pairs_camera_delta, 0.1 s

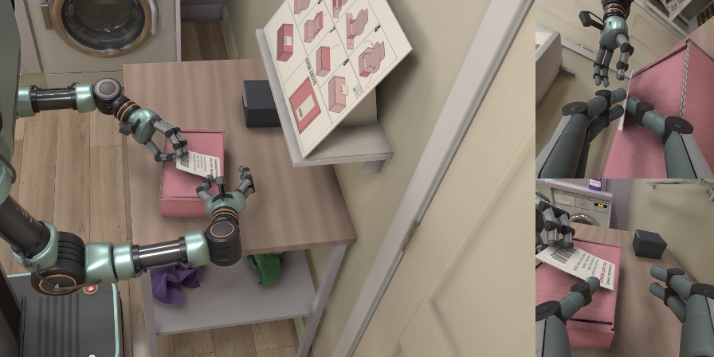R -97 -3 1364, -4 -56 83, 99 -16 -6, 60, tips 0 -39 146, 12 38 147, -12 38 147. L -214 -59 1405, 76 61 -20, -47 74 48, 0, tips 0 10 145, 12 -6 147, -12 -8 147. Base. Camera 1967, 10 -64 -76

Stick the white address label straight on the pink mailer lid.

R: position x=+4 y=-1 z=+7 rotation rx=-0.1 ry=+0.1 rz=+0.0 grip=+1 thumb thumb_x=+0 thumb_y=+0 thumb_z=+0 index index_x=+0 index_y=+0 index_z=+0 middle middle_x=+0 middle_y=+0 middle_z=+0 | L: position x=+3 y=-4 z=-2 rotation rx=+0.0 ry=+0.1 rz=+0.0 grip=+10 thumb thumb_x=+0 thumb_y=+7 thumb_z=+0 index index_x=+0 index_y=-7 index_z=+0 middle middle_x=+0 middle_y=-7 middle_z=+0 | base forward=+0 left=+0 turn_left=+0.0
